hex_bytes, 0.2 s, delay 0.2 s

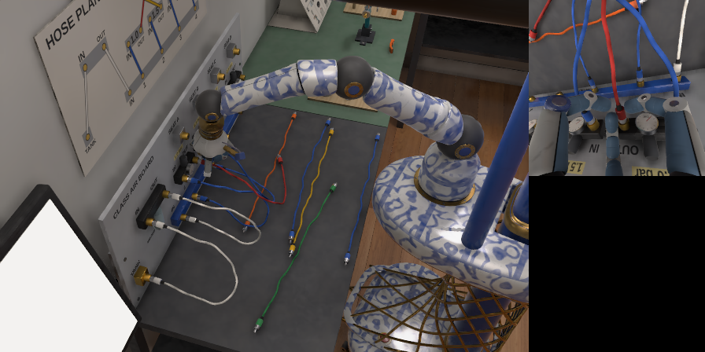R -159 1051 1048, -10 97 21, -88 1 -47, 18, tips 0 -17 130, 13 12 131, -16 1 130. Base. Camera 2029, -1 72 69, 100 1 0

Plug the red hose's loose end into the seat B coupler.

8C56BF7608267FB8C2CFC8007F180E800800800800800800800800800
